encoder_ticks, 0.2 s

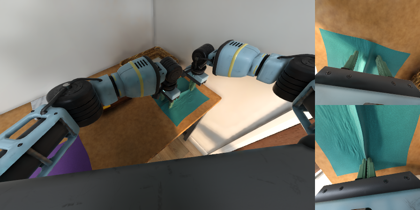R joints 110 33 -99 68 -91 75 -84, 612 -254 13, -1 1 -100, 86 51 0, 2. L joints 103 -8 -89 58 76 -84 8, 527 -95 20, 0 0 -100, 86 51 0, 52. Torso joints 395. Base. Head -7 56. Camera 188 -8 507, 55 -7 -83, -12 -99 0
3296,2421,920,2827,1015,2904,1090,2,3219,1952,1030,2706,2913,1087,2136,52,395,0,0,2048,1971,2686

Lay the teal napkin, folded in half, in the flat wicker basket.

3292,2419,919,2822,1016,2901,1085,0,3216,1952,1029,2703,2911,1089,2134,52,395,0,0,2048,1971,2686
